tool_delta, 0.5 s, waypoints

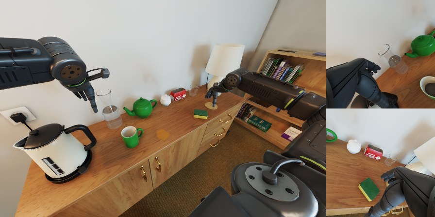R 277 360 543, -12 99 -5, -7 5 100, 81, tips 13 -10 103, 18 89 104, 3 90 105, -10 90 102, -24 88 86. L -265 239 344, 0 100 0, 55 0 -83, 81, tips 13 10 103, 18 -89 104, 3 -90 105, -11 -90 102, -24 -88 86. Camera 1283, 0 61 79, 100 0 0

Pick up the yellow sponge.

R493582562494486532500t500500500i500500500m500500500r500500500l500500500 L499500500500500500500
